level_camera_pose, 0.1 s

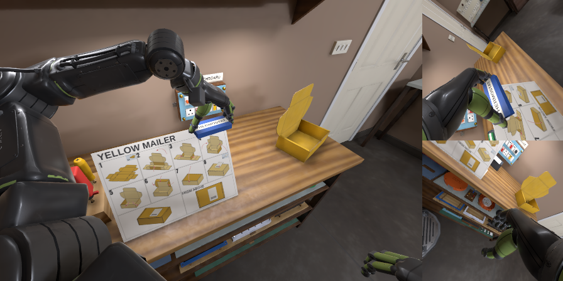R 366 459 56, 0 100 2, -32 -2 95, 63, tips 15 8 125, 21 86 125, 4 86 125, -13 86 121, -27 88 109. L 4 268 391, -8 98 16, -90 0 -44, 96, tips 14 15 122, 21 -107 124, 4 -105 126, -12 -104 122, -28 -101 104. Base. Head 31 40. Camera 591, 0 64 77, 100 0 0
R591615264500600502468498595063t500500500i500500500m500500500r500500500l500500500 L501567348492598516410500456096t500500500i500500500m500500500r500500500l500500500 B500500500 E500500

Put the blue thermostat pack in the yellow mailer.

R592615264500600502468498595063 L501567348492598516410500456091t499478505i500512504m500506501r500504501 B543471500
